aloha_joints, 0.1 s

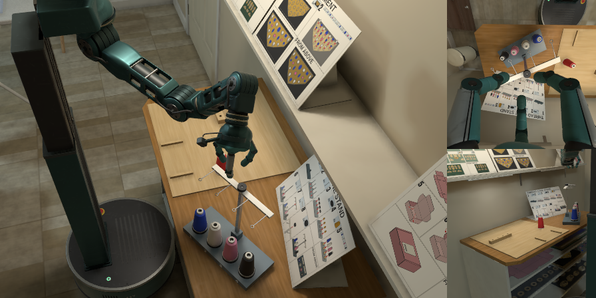R joints 51 70 68 -40 -113 -138, 381 -480 464, 0 0 -100, 47 88 0, 50, tips 0 -33 152, 29 17 152, -29 16 152. Torso joints 770. Base. Camera 90 -1262 1440, 21 64 -74, 96 -28 4
[0.896, 1.230, 1.180, -0.702, -1.980, -2.404, 0.34, 0.000, -0.033, 0.152, 0.029, 0.017, 0.152, -0.029, 0.016, 0.152, 0.770, 0.000, 0.000, 0.000]

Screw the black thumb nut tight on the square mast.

done
